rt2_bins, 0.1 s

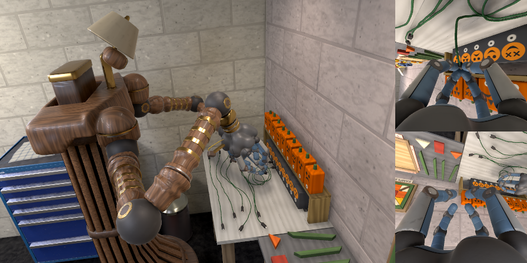R 570 -353 411, 42 11 -90, 44 84 31, 35, tips 0 -28 179, 27 0 178, 0 27 178, -27 0 178. L 703 -16 130, 58 -54 -60, 15 80 -57, 3, tips 0 16 176, 17 -4 176, 2 -7 171, -8 3 171. Base. Camera 364 -1204 986, 2 90 -44, 99 -7 -10

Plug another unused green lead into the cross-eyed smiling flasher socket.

0 128 128 128 128 128 128 208 128 128 128 128 128 128 128 128 128 128 128 128 129 139 120 127 127 141 255 128 128 128 128 128 128 128 128 128 128 128 128 128 128 128
